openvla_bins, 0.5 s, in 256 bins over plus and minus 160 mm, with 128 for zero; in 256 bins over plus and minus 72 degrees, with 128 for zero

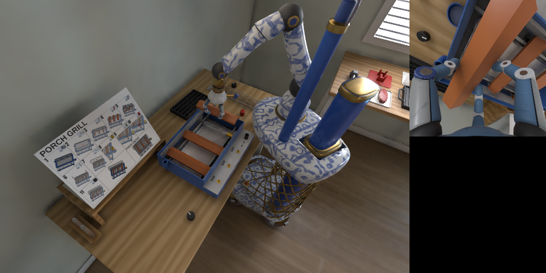R 58 -127 1170, -3 63 78, -53 65 -54, 62, tips 0 -44 147, 30 20 146, -30 20 146. Base. Camera 1020, 3 -63 -77

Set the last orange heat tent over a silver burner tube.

126 147 142 128 128 128 83 128 128 128 129 128 128 126 127 128 128 128 128
